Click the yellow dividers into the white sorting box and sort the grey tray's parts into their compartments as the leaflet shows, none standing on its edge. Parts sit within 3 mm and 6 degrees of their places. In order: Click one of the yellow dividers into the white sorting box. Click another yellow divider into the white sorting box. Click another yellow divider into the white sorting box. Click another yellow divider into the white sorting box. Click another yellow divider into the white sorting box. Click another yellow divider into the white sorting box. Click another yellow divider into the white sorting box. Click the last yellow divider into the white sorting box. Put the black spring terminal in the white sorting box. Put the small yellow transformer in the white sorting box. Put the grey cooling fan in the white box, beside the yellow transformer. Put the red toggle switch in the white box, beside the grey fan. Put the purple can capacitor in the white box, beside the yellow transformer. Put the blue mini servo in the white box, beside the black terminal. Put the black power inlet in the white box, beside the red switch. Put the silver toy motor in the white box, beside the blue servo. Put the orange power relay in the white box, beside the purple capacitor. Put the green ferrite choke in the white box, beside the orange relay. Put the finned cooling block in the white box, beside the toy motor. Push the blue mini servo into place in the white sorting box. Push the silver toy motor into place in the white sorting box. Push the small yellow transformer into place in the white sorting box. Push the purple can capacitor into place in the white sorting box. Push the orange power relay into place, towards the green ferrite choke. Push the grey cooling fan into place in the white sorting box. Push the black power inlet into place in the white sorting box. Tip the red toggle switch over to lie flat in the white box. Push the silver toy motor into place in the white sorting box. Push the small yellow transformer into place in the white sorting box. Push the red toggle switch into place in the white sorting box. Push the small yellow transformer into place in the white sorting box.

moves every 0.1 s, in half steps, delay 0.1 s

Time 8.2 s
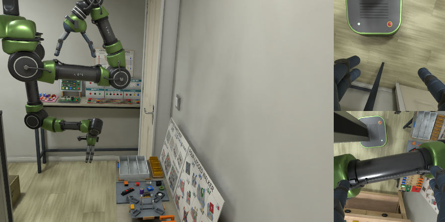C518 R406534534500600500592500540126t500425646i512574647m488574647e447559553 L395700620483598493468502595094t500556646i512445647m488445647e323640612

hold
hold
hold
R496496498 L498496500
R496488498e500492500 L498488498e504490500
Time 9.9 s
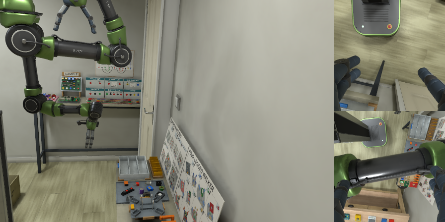C518 R406510534500600500592500540126t500425646i512574647m488574647e447535554 L395675620483598492468502595094t500556646i512445647m488445647e323617612

hold
hold
L498498500
R498498500
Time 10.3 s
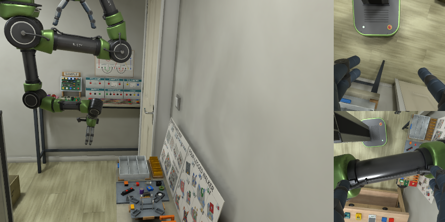C518 R406506534500600500592500540126t500425646i512574647m488574647e447531553 L395671620483598493468502595094t500556646i512445647m488445647e324611612

hold
hold
B501499500
B503494498
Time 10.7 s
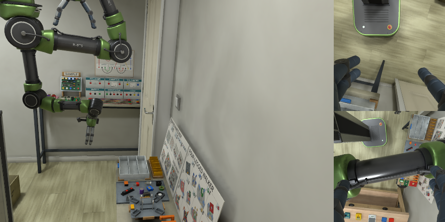C518 R406506534500600500592500540126t500425646i512574647m488574647e447531553 L395671620483598492468502595094t500556646i512445647m488445647e324611612

B507486495
B512478491
B517470488
B520462485
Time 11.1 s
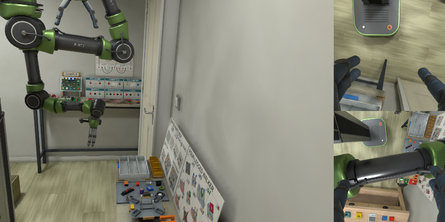C518 R413505527500600500593500537126t500425646i512574647m488574647e455531543 L404671612483598493470502595094t500556646i512445647m488445647e333611605

B524455483
B527449481
B529445479
B529442478
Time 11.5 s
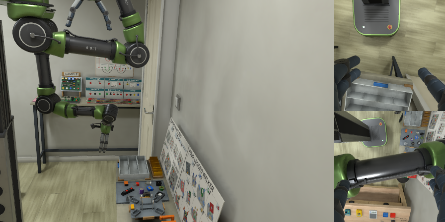C518 R431506505500600500595500532126t500425646i512574647m488574647e473531521 L427671592482598494476502597094t500556646i512445647m488445647e355611589

B531441477
B531440477
B531440477
B530442478
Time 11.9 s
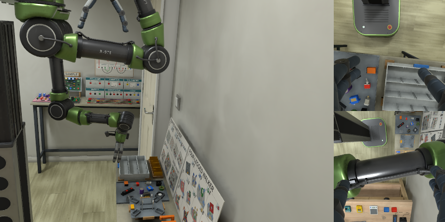C518 R450506478500600500597500525126t500425646i512574647m488574647e493531492 L451671565482598495483502598094t500556646i512445647m488445647e380611568

B529445479
B527449480
B524455482
B520462485
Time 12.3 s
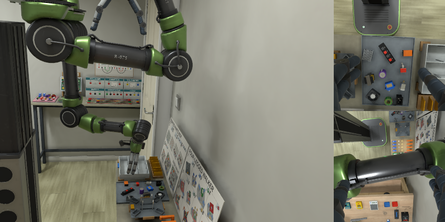C518 R466506454500600500598500519126t500425646i512574647m488574647e508531465 L472671541481598497489501599094t500556646i512445647m488445647e400611548

B517469488
B513477491
B508485494
hold
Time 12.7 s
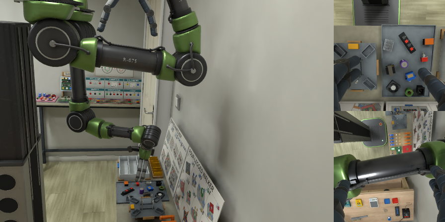C518 R472506442500600500599500517126t500425646i512574647m488574647e515531453 L481671529481598497492501600094t500556646i512445647m488445647e409611539

hold
hold
R495498505
hold
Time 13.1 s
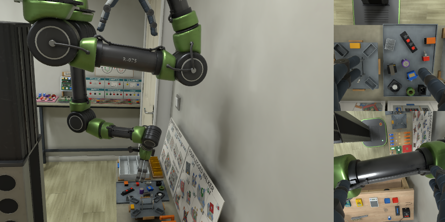C518 R471505444500600500599500517126t500425646i512574647m488574647e515531452 L480671530482598497492502600094t500556646i512445647m488445647e409611538

hold
hold
hold
hold
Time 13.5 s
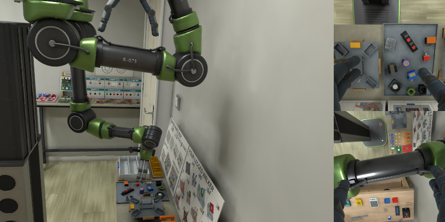C518 R472506442500600500599500516126t500425646i512574647m488574647e515531452 L481671529482598497492502600094t500556646i512445647m488445647e410611538

hold
hold
hold
E501500
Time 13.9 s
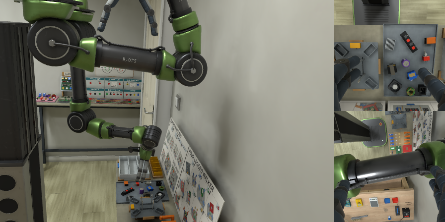C518 R471505443500600500599500517126t500425646i512574647m488574647e515531452 L481671529482598497492502600094t500556646i512445647m488445647e410611538

E515505
E542513
E576524
E607534
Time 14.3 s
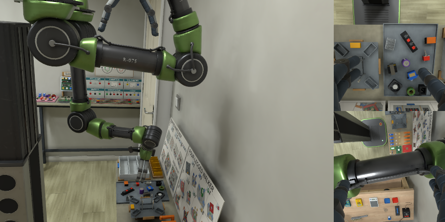C518 R472506443500600500599500517126t500425646i512574647m488574647e515531452 L481671529482598497492502600094t500556646i512445647m488445647e410611538

E628542
E636544
E630542
E609535
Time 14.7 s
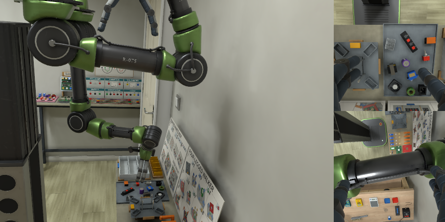C518 R472505443500600500599500517126t500425646i512574647m488574647e515531452 L481671529482598497492502600094t500556646i512445647m488445647e410611538

E577525
hold
hold
hold
